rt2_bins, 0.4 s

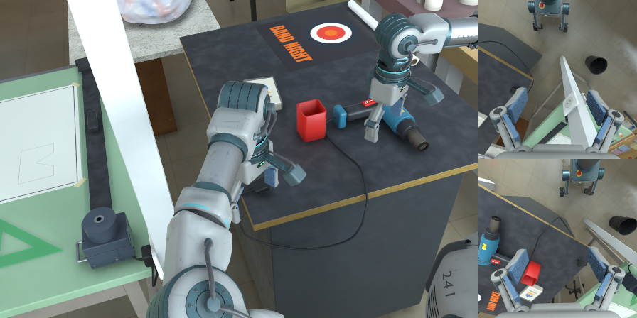R 372 -261 1193, 0 0 -100, 0 100 0, 96. L 443 93 1224, 0 0 -100, 0 100 0, 96. Base. Camera 47 503 1868, 52 -51 -68, -75 -65 -9

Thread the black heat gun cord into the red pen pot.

0 128 128 128 128 128 128 0 128 128 128 128 128 128 0 151 128 174
